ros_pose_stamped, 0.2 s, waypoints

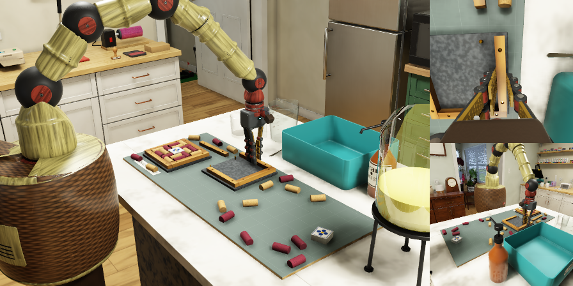R 588 -383 45, -1 0 -100, 93 -36 -1, 17. Base. Camera -879 -1191 832, 76 51 -40, 54 -84 -5
pose: {position: {x: 0.5883, y: -0.3834, z: 0.0447}, orientation: {x: -0.826, y: -0.564, z: 0.003, w: 0.003}}
gripper: {position: 0.0172}
base: {forward: 0.0000, left: 0.0000, turn_left: 0.000}

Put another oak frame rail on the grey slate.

pose: {position: {x: 0.5885, y: -0.3834, z: 0.0443}, orientation: {x: -0.828, y: -0.560, z: 0.001, w: -0.002}}
gripper: {position: 0.0324}
base: {forward: -0.0001, left: -0.0011, turn_left: 0.000}
